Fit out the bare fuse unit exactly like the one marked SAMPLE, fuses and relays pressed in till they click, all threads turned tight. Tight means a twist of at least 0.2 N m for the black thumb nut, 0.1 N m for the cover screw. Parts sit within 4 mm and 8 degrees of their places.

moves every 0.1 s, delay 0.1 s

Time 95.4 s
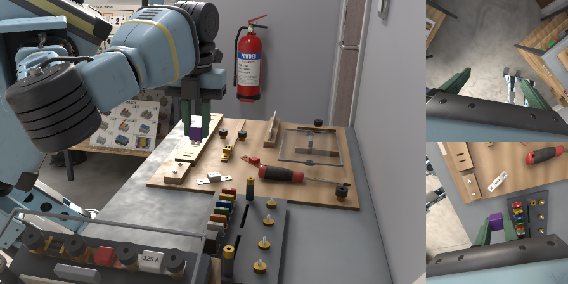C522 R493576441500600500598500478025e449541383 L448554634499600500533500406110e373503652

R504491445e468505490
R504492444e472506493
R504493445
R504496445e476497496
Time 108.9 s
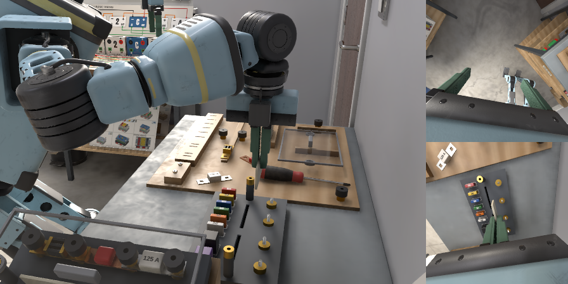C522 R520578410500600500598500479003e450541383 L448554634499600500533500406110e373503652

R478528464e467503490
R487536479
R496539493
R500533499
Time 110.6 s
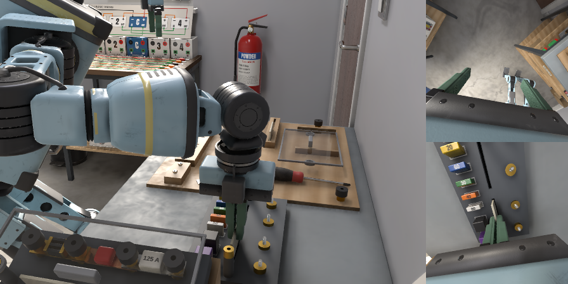C522 R511601394500600500598501479003e436542379 L448554634499600500533500406110e373503652

R500505500
R500506500
R500506500
R500506500
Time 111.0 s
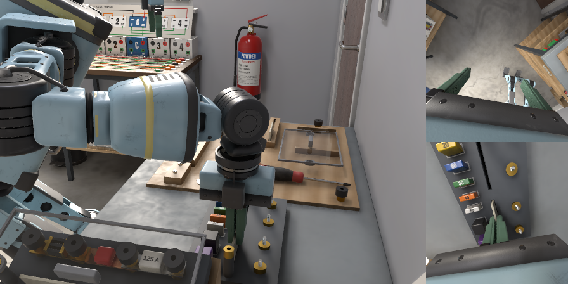C522 R511603395499600500598501479003e436542379 L448554634499600500533500406110e373503652

R500506500
R500505500
R500500500
hold
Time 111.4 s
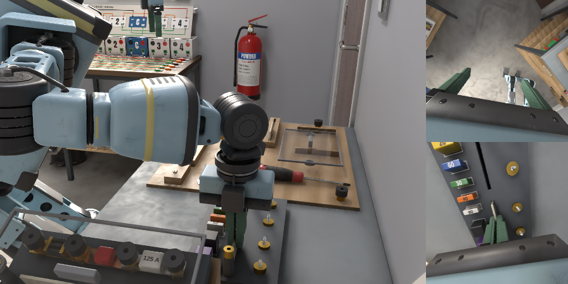C522 R511605395500600500598500479003e436542379 L448554635500600500533500406110e373503652

hold
hold
hold
hold
R500500500500500500511
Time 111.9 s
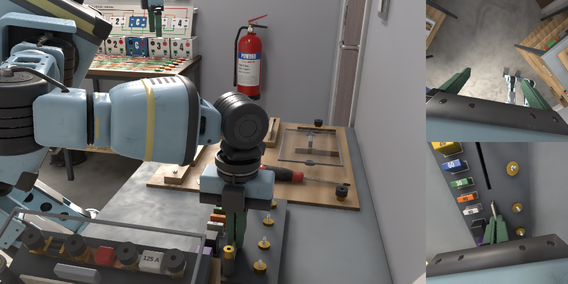C522 R511605395500600500598500479003e436542379 L448554635499600500533500406110e373503652

hold
hold
hold
hold
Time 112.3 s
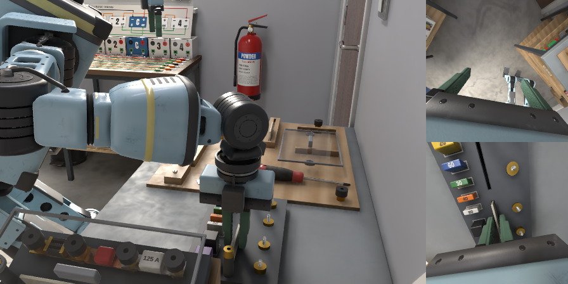C522 R511605395500600500598500479014e436542379 L448554634499600500533500406110e373503652

R500490500
R500475500
R501465507
R502461518
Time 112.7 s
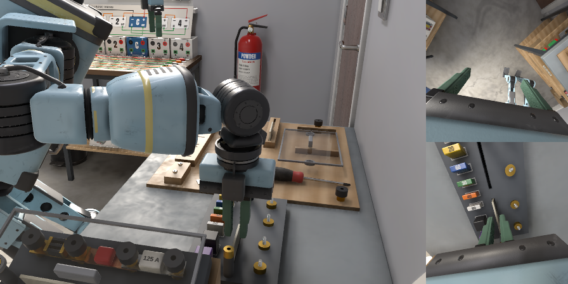C522 R511598395500600500598500479014e436541379 L448554634499600500533500406110e373503652

R504469533
R506484546
R507496554
R508501556
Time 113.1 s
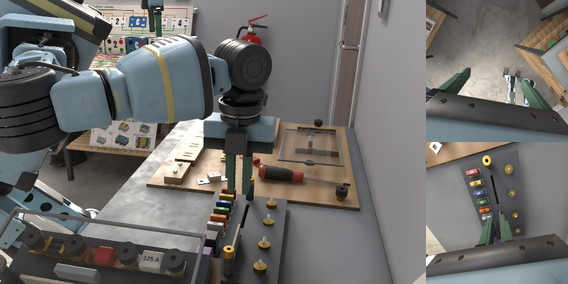C522 R513587411500600500598500479014e441541380 L448554634499600500533500406110e373503652

R507503556
R507503555
R507503555
R507503556e538503521
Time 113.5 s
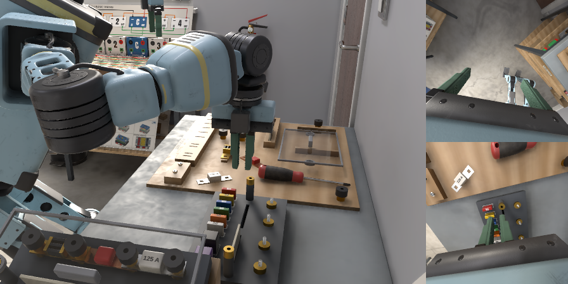C522 R516588435500600500598500479014e455543385 L448554634499600500533500406110e373503652

R508503556e537502524
R508503555e537501527
R509504555e537504531
R511503554e537504536
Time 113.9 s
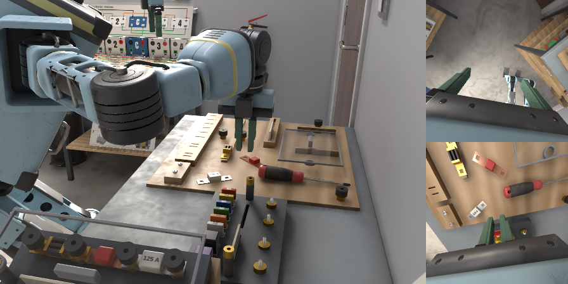C522 R519590459499600500598501479014e471545396 L448554634499600500533500406110e373503652

R513503554
R515503554
R516503553500499499500
R518503553
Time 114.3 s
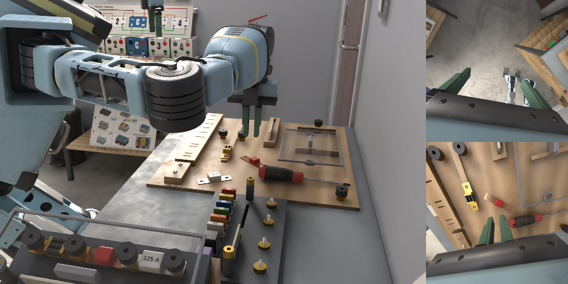C522 R524591483499600500598501479014e486546413 L448554634499600500533500406110e373502652

R520503552
R521503551
R521503547
R520502542
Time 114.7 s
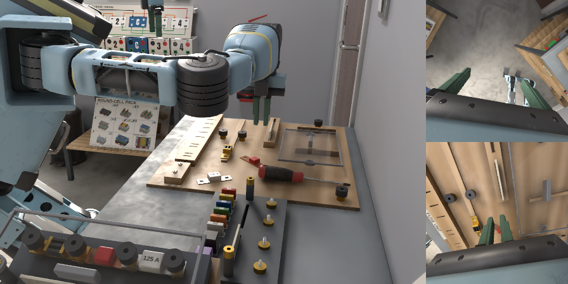C522 R533592506499600500598500479014e497548435 L448554634499600500533500406110e373502652

R518501534
R514501525
R508501514
hold
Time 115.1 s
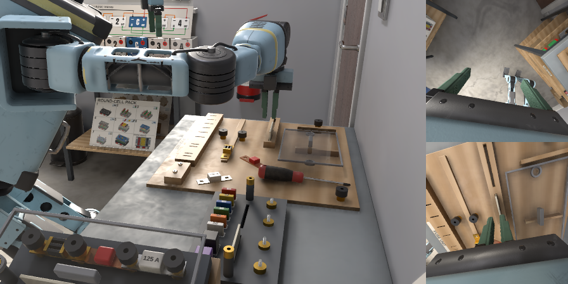C522 R539593519500600500598500480014e500547452 L448554635499600500533500406110e373502652

hold
hold
hold
R500500500500500500515
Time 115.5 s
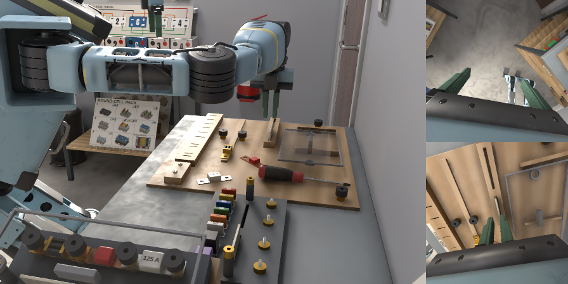C522 R539593520500600500598500480014e500547453 L448554634499600500533500406110e373503652

hold
hold
hold
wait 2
R503513501500501500500
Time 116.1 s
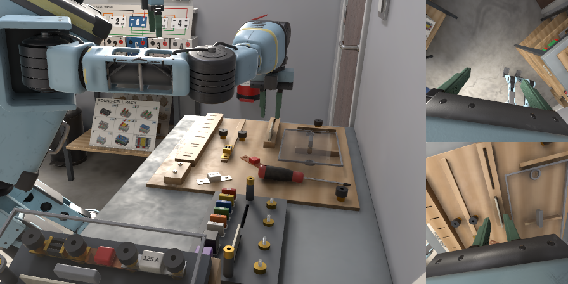C522 R539593520500600500598500480029e500547453 L448554634499600500533500406110e373503652

R505526501e500508502
R504527500
R502517500
R500508500
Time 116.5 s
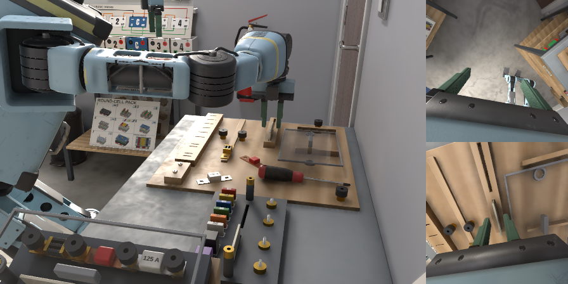C522 R541601520500600500598500479029e500550454 L448554635499600500533500406110e373503652

R500503500
hold
hold
R500500500500500500471
hold
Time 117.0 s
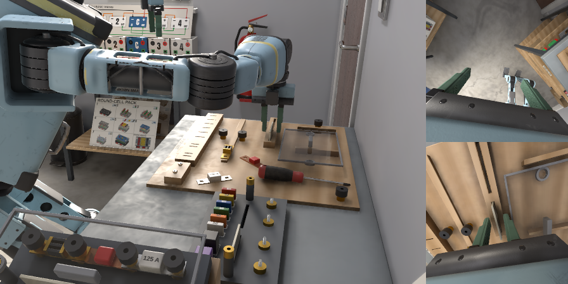C522 R541603520500600500598500479029e500551454 L448554634499600500533500406110e373503652

hold
hold
hold
hold
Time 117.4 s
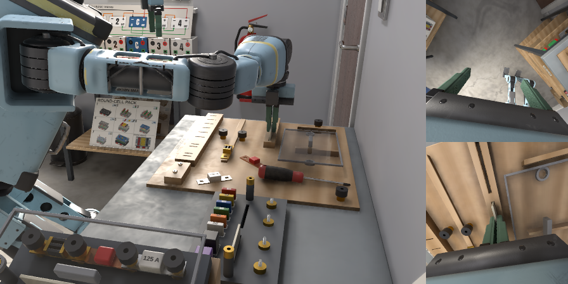C522 R541603520500600500598500479003e500551454 L448554634499600500533500406110e373503652

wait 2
R500484500
R499468498
R497459489
R493462476
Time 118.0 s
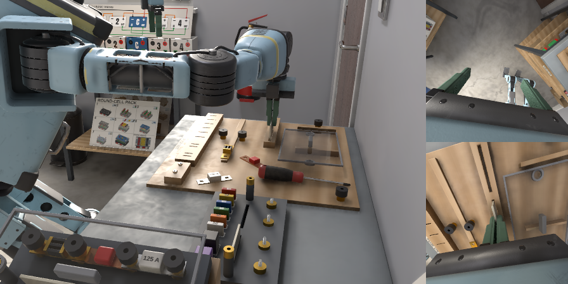C522 R541597520500600500598500479003e501548454 L448554635499600500533500406110e373503652

R490472462
R488484451
R486493446
R486497445
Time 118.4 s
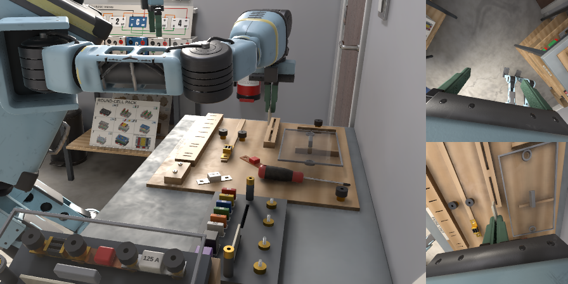C522 R537584504501600500598499479003e498543439 L448554635499600500533500406110e373503652

R486498446
R486498446
R486497446
R486498446
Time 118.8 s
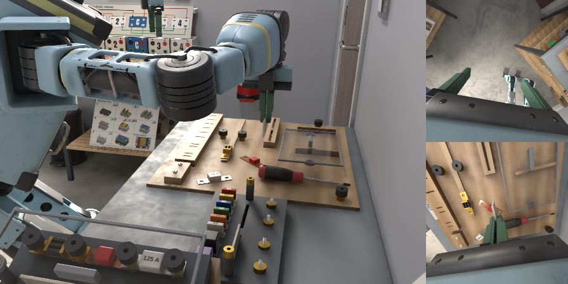C522 R532583481501600500598499479003e489544417 L448554635499600500533500406110e373503652

R486498446
R486498446
R486497446
R486498446
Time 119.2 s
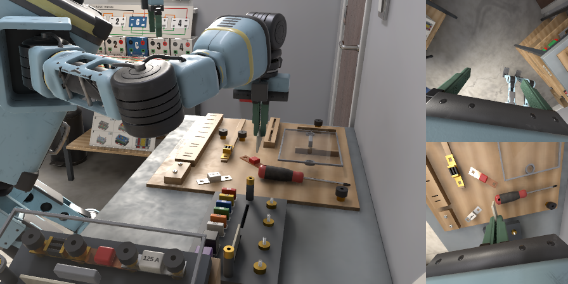C522 R526582457500600500598500479003e475544400 L448554634499600500533500406110e373503652

R486499446
R486502446
R487509448
R489519454
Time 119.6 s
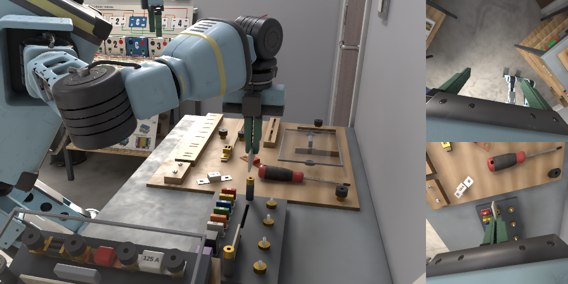C522 R520582433500600500598500479003e459543388 L448554634499600500533500406110e373503652

R493531472
R497538490
R500534499
R501524501
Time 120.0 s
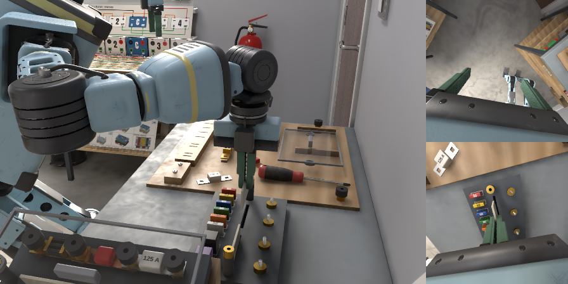C522 R517594420500600500598500479003e449543383 L448554634499600500533500406110e373503652

R500512501
hold
R500500500
hold
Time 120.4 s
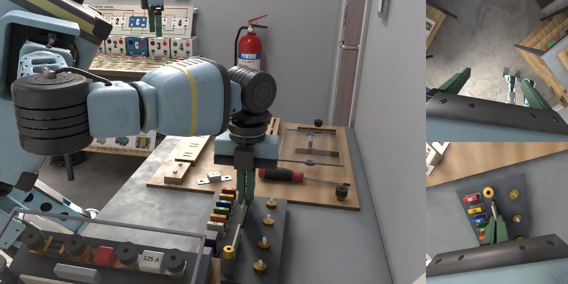C522 R517600420500600500598500479003e449543383 L448554634499600500533500406110e373503652

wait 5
R500501500500500501500
R500502500
R500504500
R500505500
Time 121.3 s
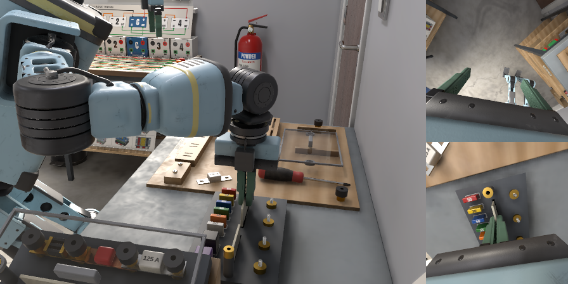C522 R517601420499600500598501479003e449543383 L448554634499600500533500406110e373503652

R500505500
R500505500
R500506500
R500506500
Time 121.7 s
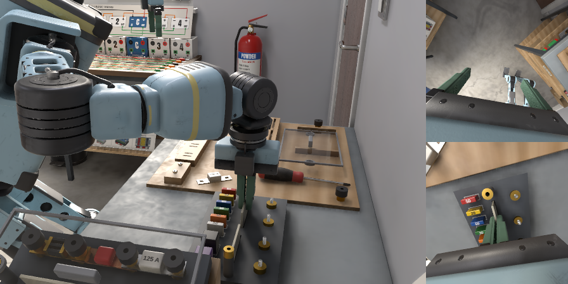C522 R517603420499600500598501479003e449543383 L448554635499600500533500406110e373503652

R500506500
R500506500
R500506500
R500507499
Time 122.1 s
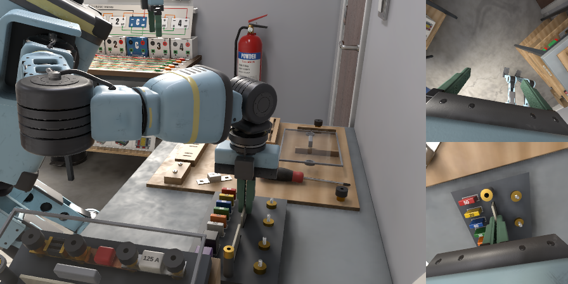C522 R517605420500600500598500479003e450544383 L448554635499600500533500406110e373503652

R500500500
hold
hold
hold
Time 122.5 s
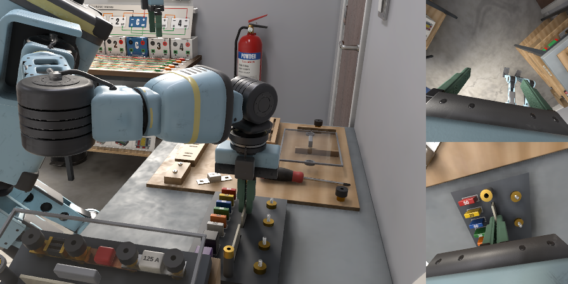C522 R517605421499600500598501479003e450544383 L448554634499600500533500406110e373503652

hold
hold
R500500499500500500511
hold
R500500500
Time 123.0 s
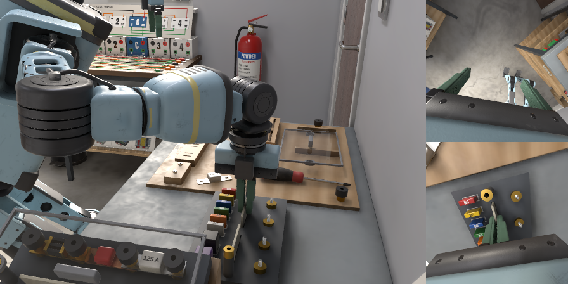C522 R517605420499600500598501479011e450544383 L448554634499600500533500406110e373503652

hold
R500492500
R500477500
R499466506500497500500
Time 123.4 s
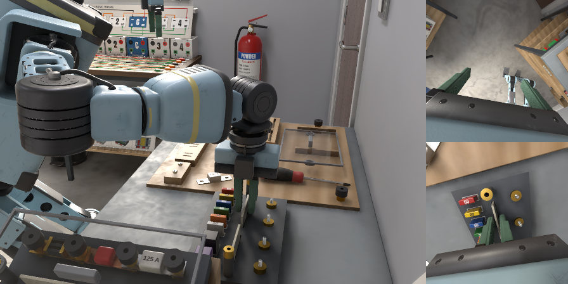C522 R517604420499600500598501479014e449544383 L448554634499600500533500406110e373503652

R498462516500492500500
R498470529500487500500
R498486541500484500500
R497500549500482501500
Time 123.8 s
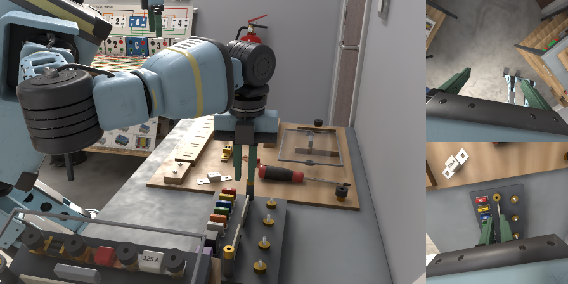C522 R516589427500600500599500489014e452543384 L448554634499600500533500406110e373503652

R497507552500481501500
R499509552500481500500
R502509551500481500500e533506523
R507509550500481500500
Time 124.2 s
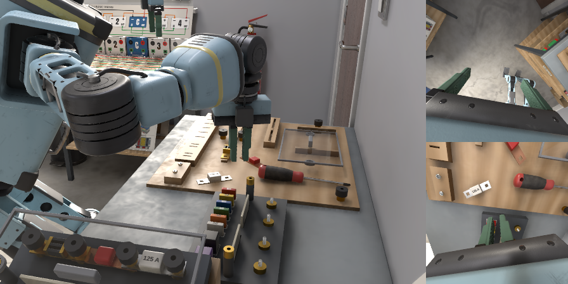C522 R515591449499600500598501518014e465547391 L448554634499600500533500406110e373503652

R512509550501481500500
R516510546501482500500
R518508541500484500500
R517506533500487500500
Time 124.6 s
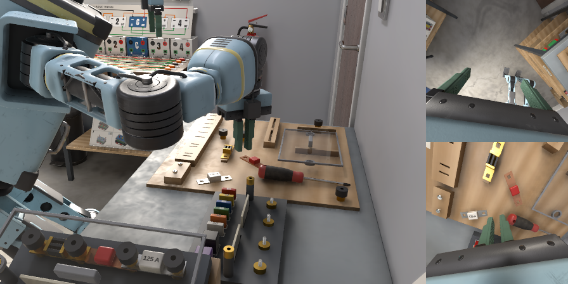C522 R519595470499600500590501544014e479550405 L448554635499600500533500406110e373503652

R514505524500490499500
R510503514500493499500
hold
hold
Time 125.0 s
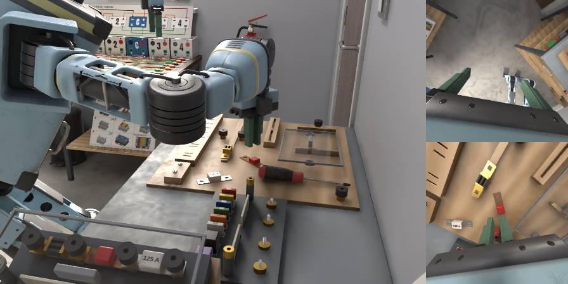C522 R525597481500600499581501558014e487552415 L448554635499600500533500406110e373503652

hold
R500500500
R500500500501500500530
hold
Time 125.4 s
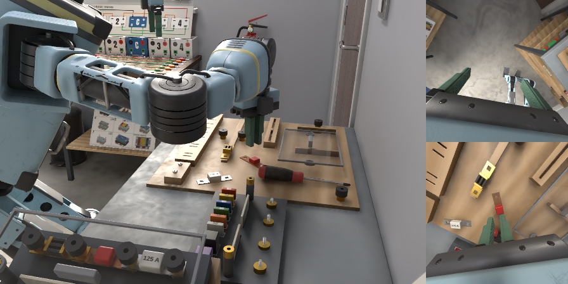C522 R525597481500600499581500559014e487552415 L448554634499600500533500406110e373503652

hold
hold
hold
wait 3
R502511502
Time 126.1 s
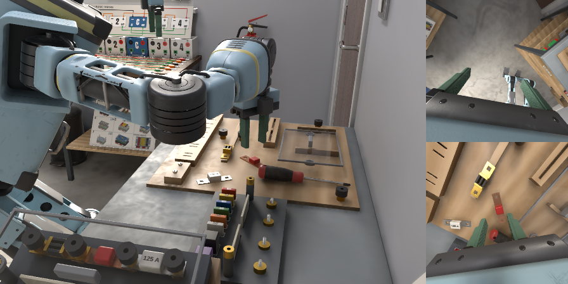C522 R525597481500600500581500559044e487552415 L448554634499600500533500406110e373503652

R503521504499500500500
R502525504499499500500e502506504
R502523503
R501518502
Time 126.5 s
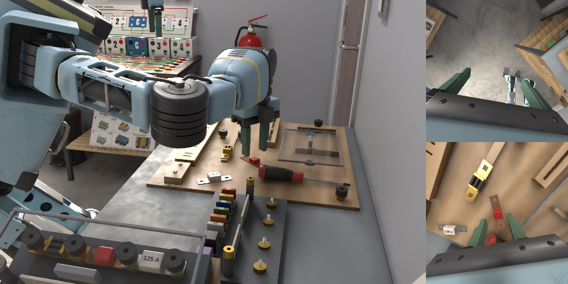C522 R526604483500600499581501559044e488554416 L448554635499600500533500406110e373503652

R500512501
R500506500
hold
hold
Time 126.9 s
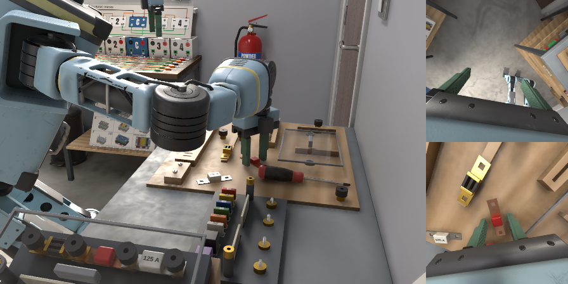C522 R526610483500600499581500559044e488556417 L448554634499600500533500406110e373503652

hold
R500500500500500500472
hold
hold
hold
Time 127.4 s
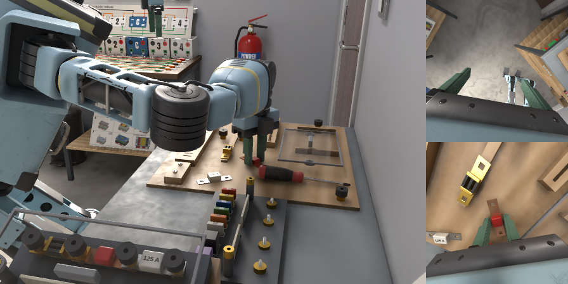C522 R526610483500600499581500559022e488556417 L448554634499600500533500406110e373503652

hold
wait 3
R500484500
R500468498
R501458491500504500500
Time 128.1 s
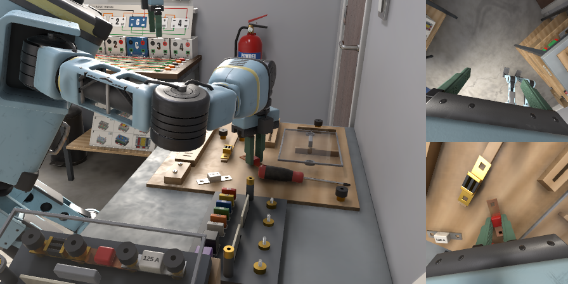C522 R526608483500600499580500559020e488556417 L448554634499600500533500406110e373503652

R502457482500508501500
R505467467500512500500
R507481453500514500500
R508491446500515500500
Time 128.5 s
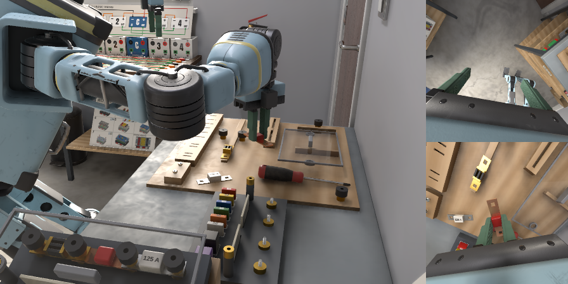C522 R528591475500600500586500550020e485549412 L448554635499600500533500406110e373503652

R509494445500516500500
R507497444500516500500
R506497445500515500500e477494478
R504497445500515500500e479492481
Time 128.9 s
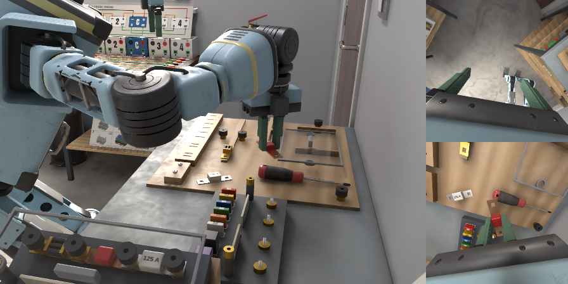C522 R532588451500600500596500529020e475547400 L448554635499600500533500406110e373503652

R502497445500516500500
R497497444499516500500
R492497445499515500500
R486500447500515500500
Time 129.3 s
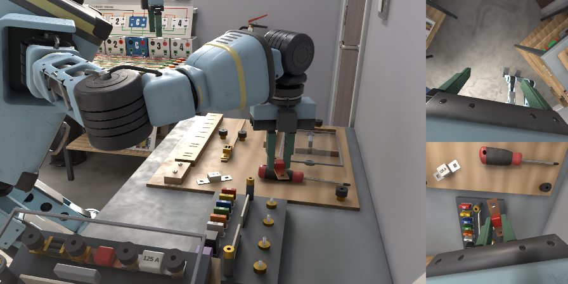C522 R533586427499600500600501505020e465545392 L448554634499600500533500406110e373503652

R482505451500515500500
R484517464500513500500
R490528479500510500500
R496529491
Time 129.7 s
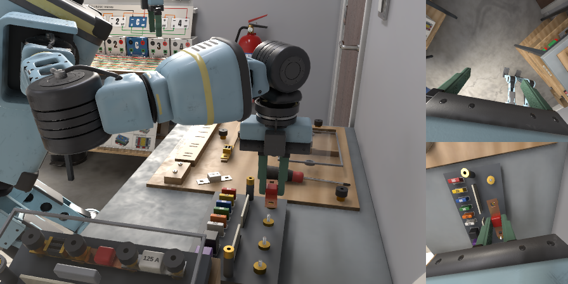C522 R526589407500600500599500484020e453543385 L448554634500600500533500406110e373503652

R499522498500502500500
R500512500
hold
hold
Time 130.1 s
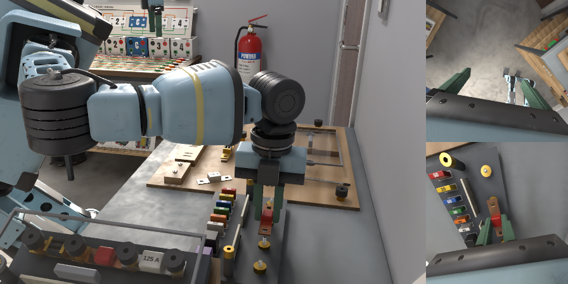C522 R525599404499600500598501479020e451544384 L448554634499600500533500406110e373503652

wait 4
R500501500
R500502501499500500500
R500504501
R500505500
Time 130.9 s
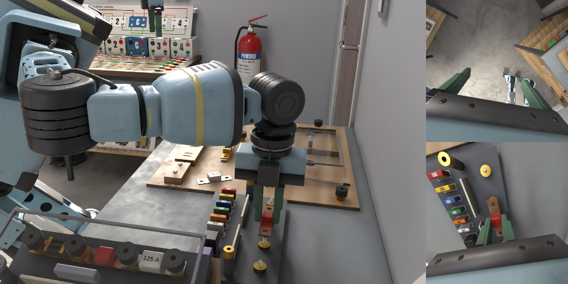C522 R525600404500600500598500479020e451544384 L448554634499600500533500406110e373503652

R500505500
R500505500500500499500
R500506500
R499506500
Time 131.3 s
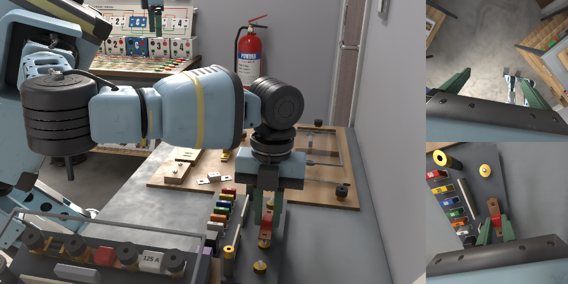C522 R525602405500600499598500479020e451544384 L448554634499600500533500406110e373503652

R500506500
R500505500
R500505500
R500505500
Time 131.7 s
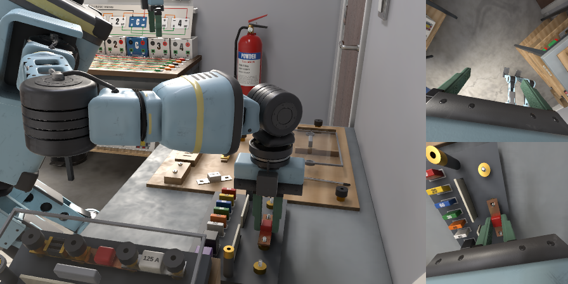C522 R525604405500600499598500479020e451544384 L448554634499600500533500406110e373503652

R500505499
hold
R500500500
hold
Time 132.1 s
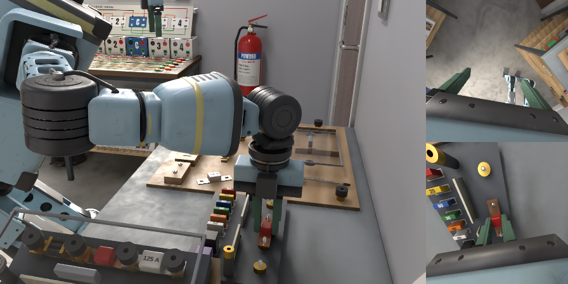C522 R525605405500600499598500479020e451544384 L448554635499600500533500406110e373503652

hold
hold
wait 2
R500501499500500500510
hold
